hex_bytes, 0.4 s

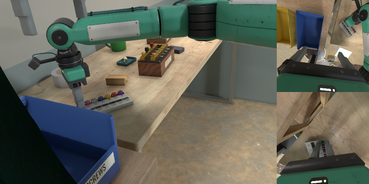R -211 360 658, 0 100 0, -44 0 90, 22. L -143 74 434, 0 100 0, 48 0 88, 110. Camera 389, -4 46 89, 100 10 0

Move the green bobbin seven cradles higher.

7FE8037FA800800800EC0800800800800800800000
